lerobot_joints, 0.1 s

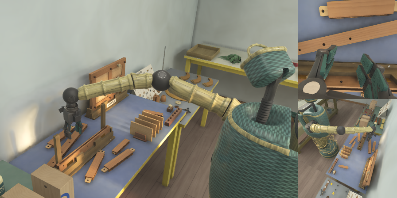R joints 104 0 61 49 120 78 57, 949 109 111, 0 0 -100, -26 -97 0, 59. Torso joints 529. Base. Camera 88 1049 995, 36 -81 -46, -89 -45 8
{"j1.pos": 103.7, "j2.pos": -0.2, "j3.pos": 60.6, "j4.pos": 49.3, "j5.pos": 120.4, "j6.pos": 78.1, "j7.pos": 57.4, "grip.pos": 53, "t1.pos": 529.1, "forward.pos": 0.0, "left.pos": 0.0, "turn_left.pos": 0.0}

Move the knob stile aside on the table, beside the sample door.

{"j1.pos": 103.1, "j2.pos": -1.1, "j3.pos": 59.7, "j4.pos": 46.7, "j5.pos": 121.3, "j6.pos": 78.2, "j7.pos": 65.0, "grip.pos": 53, "t1.pos": 529.2, "forward.pos": 0.0, "left.pos": 0.0, "turn_left.pos": 0.0}
